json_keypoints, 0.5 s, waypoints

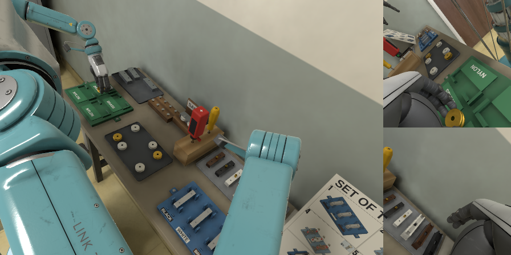R 405 -440 264, 0 0 -100, 100 0 0, 96, tips 15 -12 123, 21 106 124, 4 106 125. L 378 281 57, 0 -1 -100, 0 100 -1, 25, tips 15 -26 124, 25 -66 126, 6 -66 125. Base. Camera 42 -502 706, 56 44 -71, 73 -66 17
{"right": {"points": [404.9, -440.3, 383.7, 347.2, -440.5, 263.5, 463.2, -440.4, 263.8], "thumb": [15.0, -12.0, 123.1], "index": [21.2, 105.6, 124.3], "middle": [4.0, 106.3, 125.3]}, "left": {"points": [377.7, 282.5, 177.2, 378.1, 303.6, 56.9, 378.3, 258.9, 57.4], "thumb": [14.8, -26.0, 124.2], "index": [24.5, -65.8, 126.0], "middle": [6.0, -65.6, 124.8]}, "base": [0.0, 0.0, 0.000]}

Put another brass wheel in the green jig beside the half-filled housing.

{"right": {"points": [405.1, -440.4, 383.6, 347.3, -440.6, 263.4, 463.3, -440.5, 263.7]}, "left": {"points": [387.5, 308.5, 155.7, 387.9, 323.0, 35.6, 388.0, 292.8, 35.8], "thumb": [16.6, -37.7, 121.3], "index": [23.0, -58.2, 124.1], "middle": [5.9, -61.8, 123.6]}}
